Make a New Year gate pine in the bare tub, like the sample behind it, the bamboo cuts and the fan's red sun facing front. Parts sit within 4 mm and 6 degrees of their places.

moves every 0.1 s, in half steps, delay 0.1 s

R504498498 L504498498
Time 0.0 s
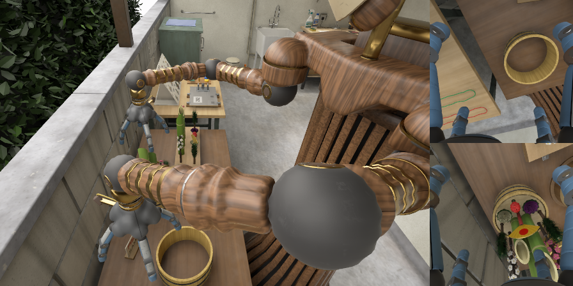C538 R423673480500600500545500411195t500390679i609500679m500609679r391500679e505611544 L452667342500600500455500590195t500610679i610500679m500390679r390500679e530553287

R502494499 L504494498
R502482499e494486496 L502484499e495492504
R504468498e494470496 L502468499e495476504
R504454500e495462498 L504456498e496468502
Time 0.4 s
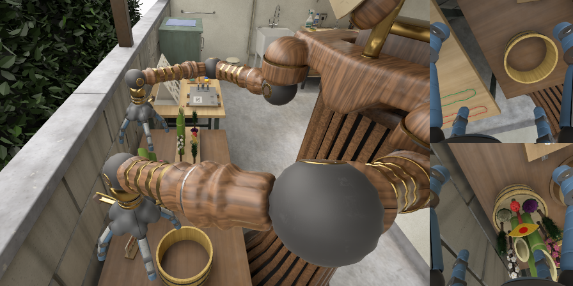C538 R423671480500600500545500411195t500390679i609500679m500609679r391500679e505610544 L452665342500600500455500590195t500610679i610500679m500390679r390500679e530551287

R504448500e494460496 L506450500e498466501
R504454498e494462496 L504454498e496466502
R502458499e494462496 L502458499e493466505
R502458499e494462496 L502460499e493468505
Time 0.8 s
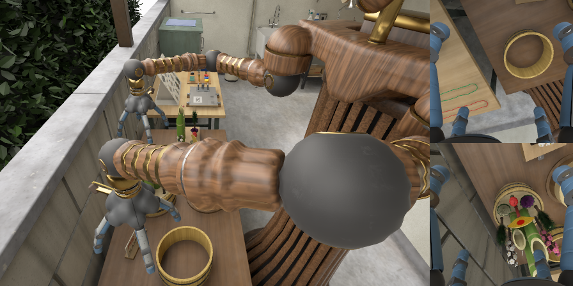C538 R423661480500600500545500411195t500390679i609500679m500609679r391500679e505601544 L452655342500600500455500589195t500610679i610500679m500390679r390500679e531542287

R502458499e494462496 L502460499e494468502
R504458498e494460496 L504458498e494466502
R504458498e494460496 L504458498e494466502
R504456498e494460496 L504456498e495466504
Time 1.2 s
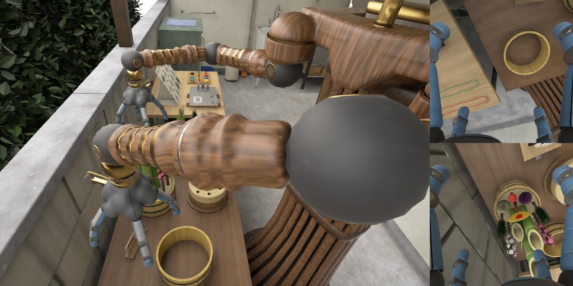C538 R423652480500600500545500411195t500390679i609500679m500609679r391500679e505591544 L452646342500600500455500590195t500610679i610500679m500390679r390500679e531533287

R504460498e494464496 L504460498e495468504
R504466498e496466495 L504466500e493472503
R504476498e496472495 L503478501e491480504
L502490499
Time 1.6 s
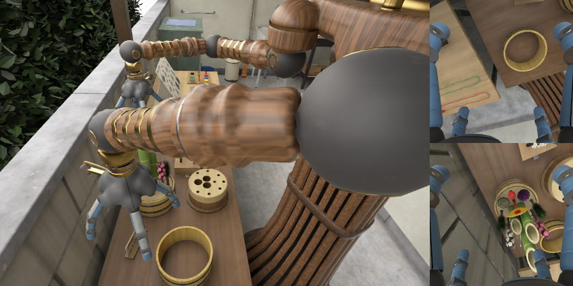C538 R423644480500600500545500411195t500390679i609500679m500609679r391500679e505583544 L452638342500600500455500590195t500610679i610500679m500390679r390500679e531524287

hold
R502496499
hold
R504496500
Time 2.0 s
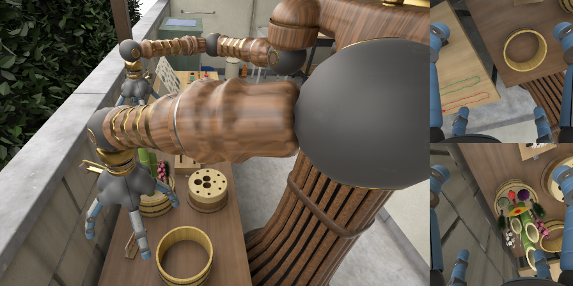C538 R423644480500600500545500411195t500390679i609500679m500609679r391500679e505581544 L452638342500600500455500590195t500610679i610500679m500390679r390500679e530523287

hold
B497496497
B492488492
B487480486
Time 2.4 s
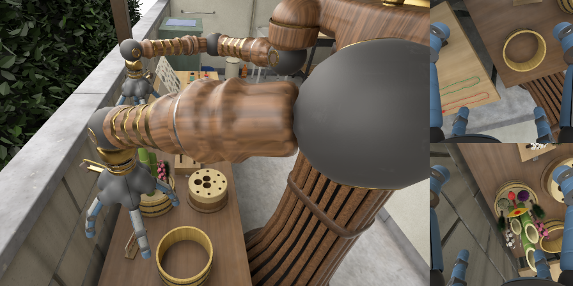C538 R423643481500600500545500410195t500390679i609500679m500609679r391500679e506581545 L452638343500600500456500590195t500610679i610500679m500390679r390500679e530523288

B483473481
B478467476
B474461472
B471457469
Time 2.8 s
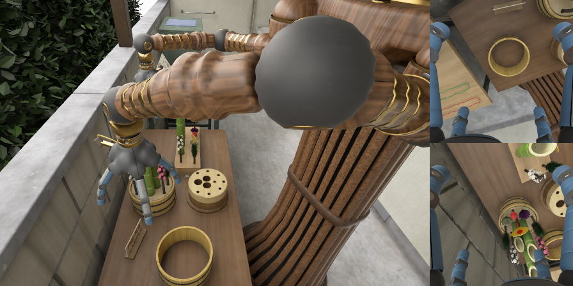C538 R431644510501600500538500408195t500390679i609500679m500609679r391500679e516581565 L450637370500600500462500592195t500610679i610500679m500390679r390500679e525523306

B469454466
B467452464
B466451463
B466450463
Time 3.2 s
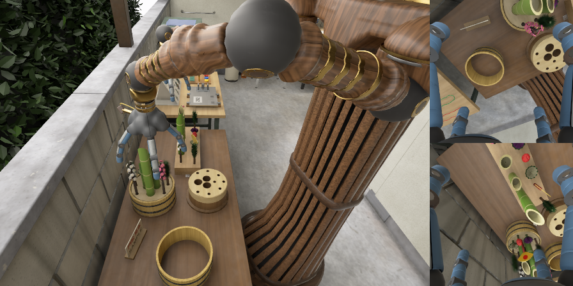C538 R447644553501600500528500404195t500390679i609500679m500609679r391500679e536581598 L451638412500600500472500596195t500610679i610500679m500390679r390500679e519523340

B466451464
B468453465
B470456467
B473460471
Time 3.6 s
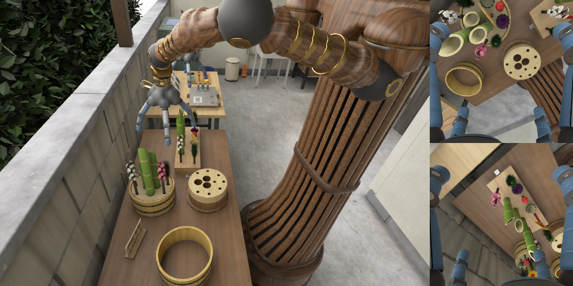C538 R468644596500600500517500402195t500390679i609500679m500609679r391500679e562581631 L457637456500600499483501599195t500610679i610500679m500390679r390500679e516523376

B477466475
B482472479
B486478484
B491486490
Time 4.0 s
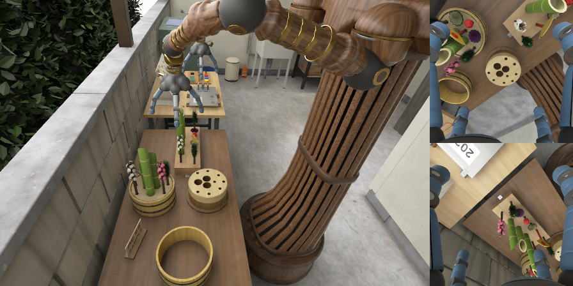C538 R484644621500600499511499401195t500390679i609500679m500609679r391500679e583581652 L463637482500600499489501599195t500610679i610500679m500390679r390500679e517523402

B496494495
hold
hold
hold
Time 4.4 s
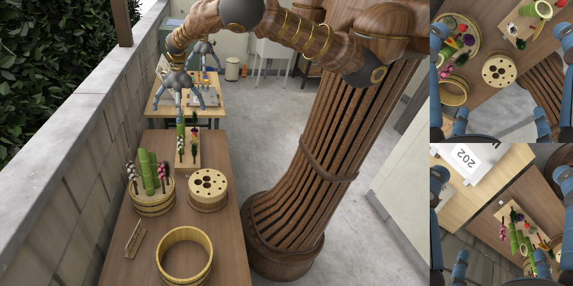C538 R488643627500600500509500400195t500390679i609500679m500609679r391500679e588581657 L465638488500600500491501600195t500610679i610500679m500390679r390500679e517523409

hold
hold
hold
hold
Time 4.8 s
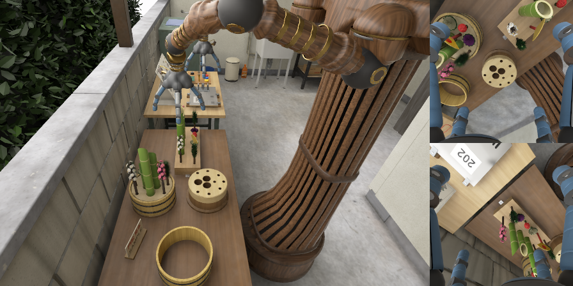C538 R488644628500600500509500400195t500390679i609500679m500609679r391500679e588581657 L465637489500600500491500600195t500610679i610500679m500390679r390500679e517523409

hold
L501498496
R503498497 L503498497 E511498
E537493
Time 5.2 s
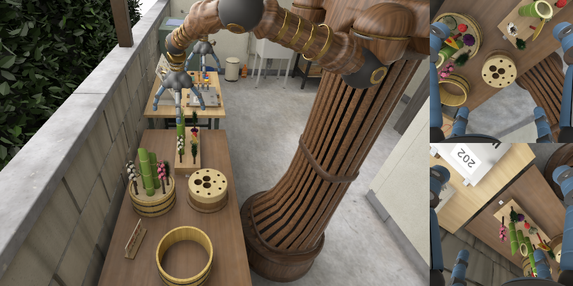C538 R488643628500600500509500400195t500390679i609500679m500609679r391500679e588581657 L465637489500600500491500600195t500610679i610500679m500390679r390500679e517523409

E570486
E601480
E619476
E622476
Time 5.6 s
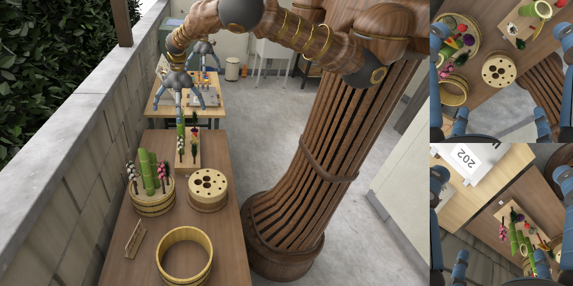C538 R488644628500600500509500400195t500390679i609500679m500609679r391500679e588581657 L465637489500600500491500600195t500610679i610500679m500390679r390500679e517523409

E609478
E580484
hold
hold
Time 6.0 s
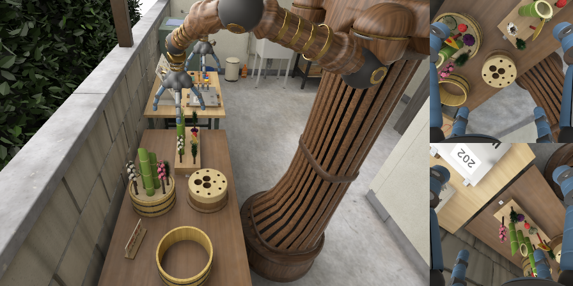C538 R488644628500600500509500400195t500390679i609500679m500609679r391500679e588581657 L465637489500600500491500600195t500610679i610500679m500390679r390500679e517523409

hold
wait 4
Lt500501500i501500500m500499500r499500500
Lt500507497i507500497m500493497r493500497
Lt500517490i517500491m500483491r483500491
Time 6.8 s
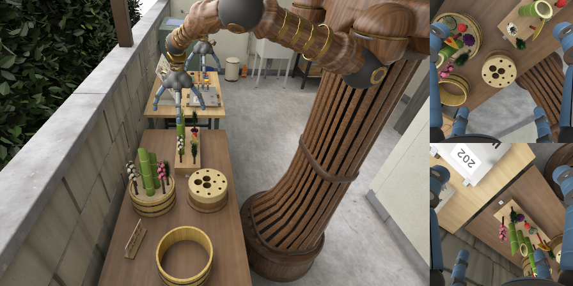C538 R488644628500600500509500400195t500390679i609500679m500609679r391500679e588581657 L465637489500600500491500600195t500610679i610500679m500390679r390500679e517523409

Lt500523483i524500485m500476485r476500485
Lt500521483i522500485m500478485r478500485
hold
Lt500505495i507500495m500493495r493500495
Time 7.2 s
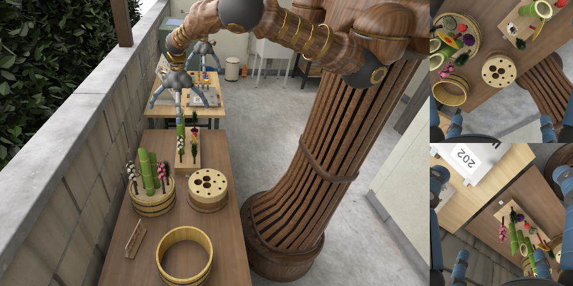C538 R488644628500600500509500400195t500390679i609500679m500609679r391500679e588581657 L465637489500600500491500600195t500632664i631500667m500369667r369500667e517523409

hold
hold
Rt500504500i496500500m500496500r504500500 L507504474500524500500e493536468
Rt500510500i490500500m500490500r510500500 L508510448500546500500
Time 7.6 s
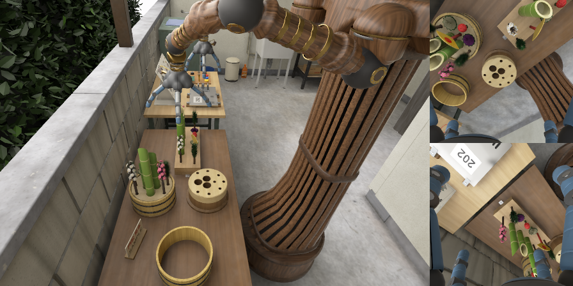C538 R488644628500600500509500400195t500390679i609500679m500609679r391500679e588581657 L465637488500600499494501600195t500637659i638500662m500362662r362500661e517523409

Rt500512500i488500500m500488500r512500500 L511510418502538500500
Rt500510500i489500500m500489500r511500500 L513506400502520500500
Rt500507500i489500500m500489500r511500500 L516504392500510500500e525522413
Rt500505500i489500500m500489500r511500500 L516500394500510500500e529524413
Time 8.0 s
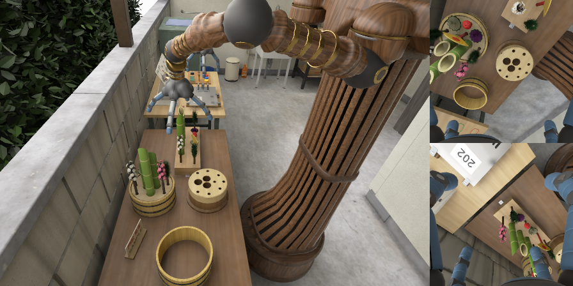C538 R488644627500600500509500400172t500404679i596500679m500596679r404500679e588581657 L467640470500600500518500598195t500637659i638500662m500362662r362500661e520527392

Rt500505500i489500500m500489500r511500500 L514500394500510500500e535510421
Rt500506500i489500500m500489500r511500500 L514500394498510500500e538500431
Rt500507500i489500500m500489500r511500500 L516500394498510500500e540500435
Rt500508500i489500500m500489500r511500500 L514498392500510500500e544500435
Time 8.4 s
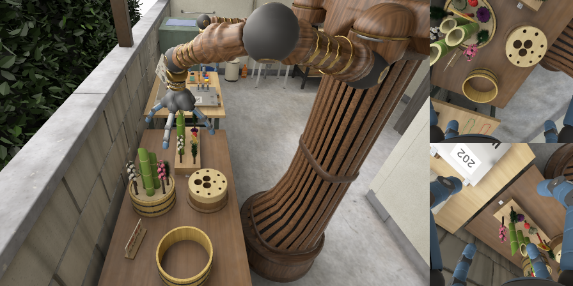C538 R488644628500600500509500400155t500410679i584500679m500584679r416500679e588581657 L469640450499600500526500597195t500637659i638500662m500362662r362500661e529529373

R502496498t500509500i489500500m500489500r511500500 L514498392500510498500e544500439
Rt500509500i489500500m500489500r511500500 L514500392500510498500e546502442
Rt500509500i488500500m500488500r512500500 L514500394500510500500e546504446
Rt500509500i489500500m500489500r511500500 L516500394498510500500e548506448
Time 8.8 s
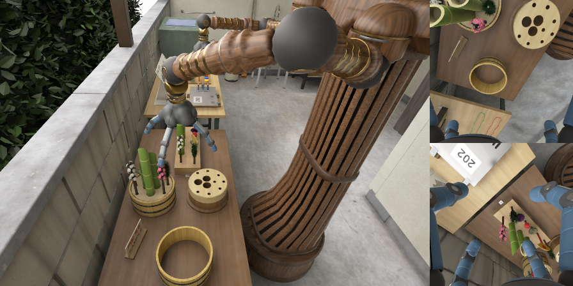C538 R488643628500600500509500400129t500421679i570500679m500570679r430500679e588581657 L472640423500600500535500594195t500637659i638500662m500362662r362500661e540528358

Rt500509500i495500500m500495500r505500500 L516498392498512500500e548508452
Rt500511500i496500500m500496500r504500500 L514500394500512500500e548508456
Rt500507500i499500500m500499500r501500500 L514508394500510500500e545510460
Rt500506499i487500498m500487498r513500498 L514516394500508500500e541518461
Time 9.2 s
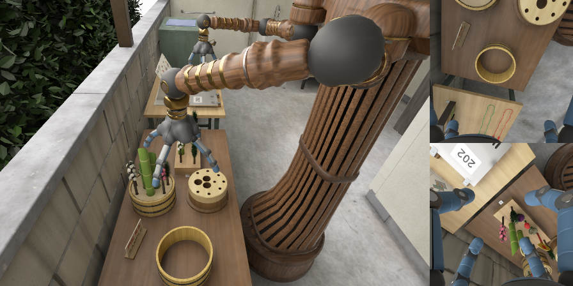C538 R488644628500600500509500400111t500431679i562500679m500562679r438500679e588581657 L475640403500600500542500591195t500637659i638500662m500362662r362500661e553528345

Rt500502500i499500500m500499500r501500500 L513528398500510500500e535526465
Rt500505499i494500499m500494499r506500499 L513540404498510500500
Rt500503500i505500500m500505500r495500500 L511558414498510500500
Ri504500500r496500500 L511572424498510500500e511554478
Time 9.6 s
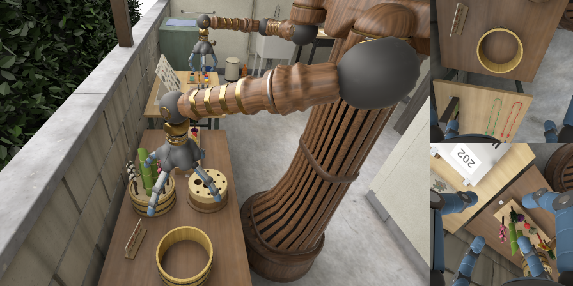C538 R488644628500600500509500400099t500438679i556500679m500556679r444500679e588581657 L477648378500600500550500586195t500637659i638500662m500362662r362500661e563533337

L510584440500508500500e500556486
L505592458500508502500e496560490
L505600474498508502500e484568497
L505602484498508502500e478570503
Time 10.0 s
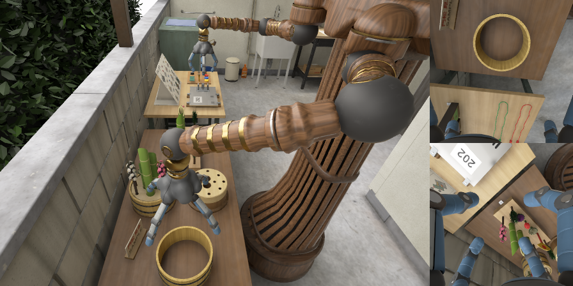C538 R488643628500600500509500400101t500440679i560500679m500560678r440500679e588581657 L478665367500600501556499583195t500637659i638500662m500362662r362500661e565546332

L502602494498508502500e478568507
L502604498500508502500e478574509
L502604500500508502500e478574513
L502604500498506502500e477574517
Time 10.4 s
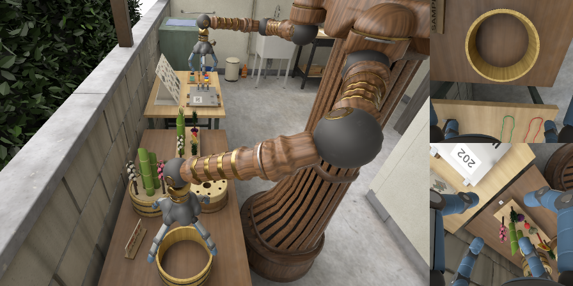C538 R488643628500600500509500400101t500440679i560500679m500560678r440500679e588581657 L479691365500600501562499579195t500637659i638500662m500362662r362500661e561561333

L502602500498506502500e475576521
L502598500500506502500e477574523
L502582500500504502500e491572518
L502558500500504502500e506572510
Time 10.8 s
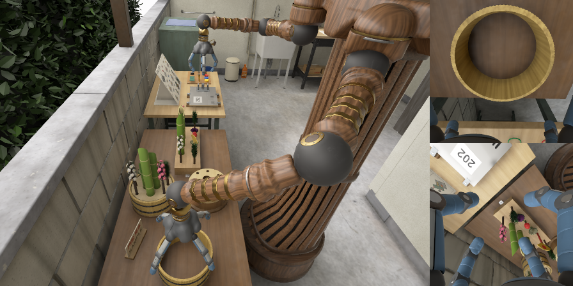C538 R488644628500600500509500400101t500440679i560500679m500560678r440500679e588581657 L479714365500600500565499576195t500637659i638500662m500362662r362500661e557577337

L504530500e506550506
L502508500e502520504
hold
hold
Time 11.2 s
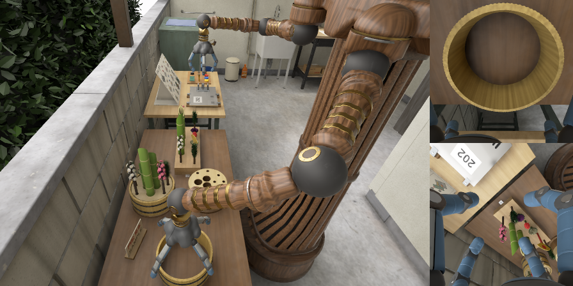C538 R488643628500600500509500400101t500440679i560500679m500560678r440500679e588581657 L479720365500600500567500575195t500637659i638500662m500362662r362500661e559587338

hold
hold
R504496498
R506496498 L504496498
hold
